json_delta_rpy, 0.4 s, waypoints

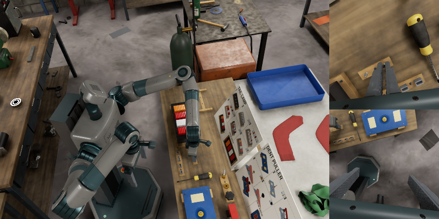R 417 -300 446, 0 0 -100, 0 -100 0, 128. L 572 49 31, 0 0 -100, 5 -100 0, 7. Base. Camera 805 -856 1541, -25 62 -75, 96 26 -11

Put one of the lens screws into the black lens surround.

{"right": {"position": {"x": 0.7, "y": 0.7, "z": -0.1}, "rotation": {"roll": -0.1, "pitch": 0.0, "yaw": 0.0}}, "left": {"position": {"x": 0.0, "y": 0.7, "z": 13.1}, "rotation": {"roll": -0.1, "pitch": -0.1, "yaw": -0.5}, "grip": 0.00}, "base": {"forward": 0.3, "left": -0.3, "turn_left": 0.0}}
